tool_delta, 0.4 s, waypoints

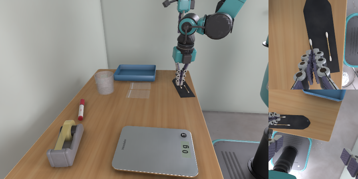R 219 185 883, 0 100 0, 15 0 99, 116. L 192 356 731, -2 98 17, 100 1 7, 1. Camera 405, -2 47 88, 100 4 0

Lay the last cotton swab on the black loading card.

R500500500500500500500 L502513526498500503499
